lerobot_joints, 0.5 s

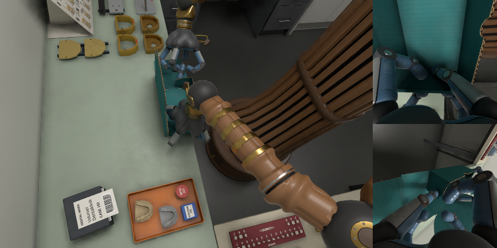R joints 80 44 -106 111 75 -60 -25, 575 -107 897, 17 71 -68, 53 52 67, 16, tips 0 -1 179, 34 0 132, 0 35 132, -34 0 132. L joints 42 71 -111 107 63 -72 114, 598 110 861, 5 -7 -100, -73 -68 1, 15, tips 0 1 179, 35 0 132, 0 -35 132, -34 0 132. Torso joints 439. Base. Camera 744 397 1624, -19 -37 -91, -97 20 12
{"right_j1.pos": 79.6, "right_j2.pos": 43.6, "right_j3.pos": -105.6, "right_j4.pos": 111.3, "right_j5.pos": 74.8, "right_j6.pos": -60.4, "right_j7.pos": -24.9, "right_grip.pos": 8, "right_thumb_x.pos": 0.0, "right_thumb_y.pos": -0.9, "right_thumb_z.pos": 179.4, "right_index_x.pos": 34.4, "right_index_y.pos": 0.1, "right_index_z.pos": 131.8, "right_middle_x.pos": 0.1, "right_middle_y.pos": 34.6, "right_middle_z.pos": 132.5, "right_ring_x.pos": -34.3, "right_ring_y.pos": -0.1, "right_ring_z.pos": 132.2, "left_j1.pos": 42.5, "left_j2.pos": 71.0, "left_j3.pos": -111.1, "left_j4.pos": 106.9, "left_j5.pos": 63.2, "left_j6.pos": -71.5, "left_j7.pos": 114.4, "left_grip.pos": 8, "left_thumb_x.pos": 0.0, "left_thumb_y.pos": 0.6, "left_thumb_z.pos": 178.6, "left_index_x.pos": 34.5, "left_index_y.pos": -0.4, "left_index_z.pos": 132.2, "left_middle_x.pos": -0.4, "left_middle_y.pos": -34.5, "left_middle_z.pos": 131.9, "left_ring_x.pos": -33.9, "left_ring_y.pos": 0.1, "left_ring_z.pos": 132.3, "t1.pos": 439.2, "forward.pos": 0.0, "left.pos": 0.0, "turn_left.pos": 0.0}

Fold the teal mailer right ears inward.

{"right_j1.pos": 66.9, "right_j2.pos": 47.6, "right_j3.pos": -101.8, "right_j4.pos": 108.2, "right_j5.pos": 79.2, "right_j6.pos": -64.0, "right_j7.pos": -46.6, "right_grip.pos": 8, "right_thumb_x.pos": 0.0, "right_thumb_y.pos": 0.4, "right_thumb_z.pos": 178.2, "right_index_x.pos": 34.5, "right_index_y.pos": 0.1, "right_index_z.pos": 131.7, "right_middle_x.pos": 0.1, "right_middle_y.pos": 34.6, "right_middle_z.pos": 132.4, "right_ring_x.pos": -34.4, "right_ring_y.pos": 0.0, "right_ring_z.pos": 132.1, "left_j1.pos": 41.7, "left_j2.pos": 70.9, "left_j3.pos": -111.7, "left_j4.pos": 106.5, "left_j5.pos": 62.6, "left_j6.pos": -71.9, "left_j7.pos": 114.6, "left_grip.pos": 6, "left_thumb_x.pos": 0.0, "left_thumb_y.pos": 1.1, "left_thumb_z.pos": 178.9, "left_index_x.pos": 34.5, "left_index_y.pos": -0.4, "left_index_z.pos": 132.2, "left_middle_x.pos": 5.6, "left_middle_y.pos": -30.6, "left_middle_z.pos": 126.8, "left_ring_x.pos": -34.9, "left_ring_y.pos": 0.1, "left_ring_z.pos": 132.3, "t1.pos": 438.8, "forward.pos": 0.0, "left.pos": 0.1, "turn_left.pos": 0.0}
